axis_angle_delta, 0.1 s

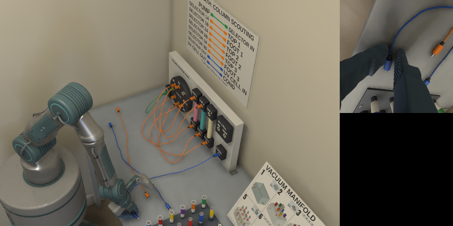R 252 -337 17, 34 3 -94, 94 9 34, 16. Base. Camera -201 -1169 1451, 44 58 -69, 79 -61 0

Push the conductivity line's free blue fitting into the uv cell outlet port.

position: 0.1 0.0 -0.7; rotation: -0.71 0.70 -0.01 0.4; gripper: 1.3
base: 0.0 0.0 0.0
